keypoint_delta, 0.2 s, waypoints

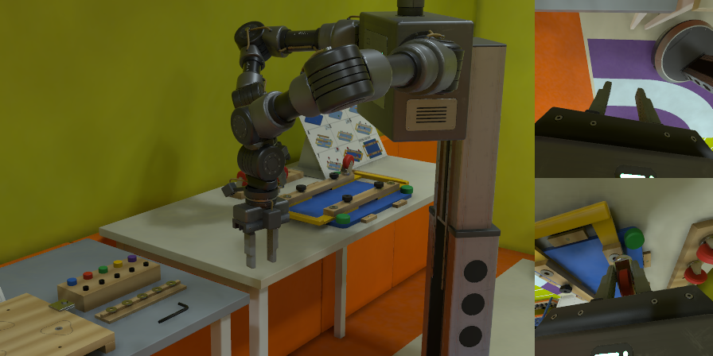R 30 631 2183, 25 92 30, -77 1 63, 27. L -14 584 1441, 0 100 0, 78 0 62, 43. Base. Camera 727, 0 28 96, 100 0 0

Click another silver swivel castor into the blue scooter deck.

R506500499492501508507500496 L500500500 B500500500
